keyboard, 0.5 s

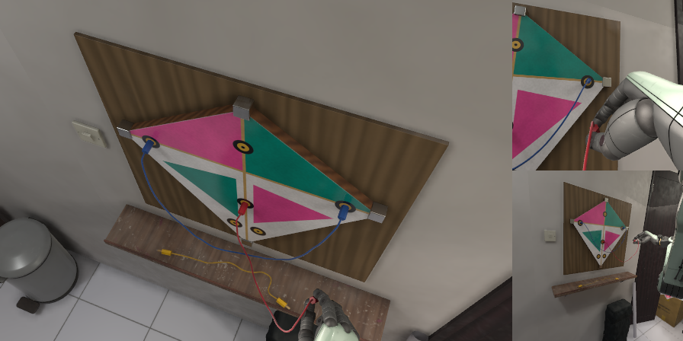R 113 906 260, -6 48 87, 58 -69 43, 0, tips 19 43 148, 22 69 150, 8 54 76, -13 52 67. Camera 2106, 0 85 52, 100 0 0

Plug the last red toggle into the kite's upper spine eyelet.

> a42 r102 w45 i11 q11 l13 thumb 2 1 -1 middle 0 0 -1
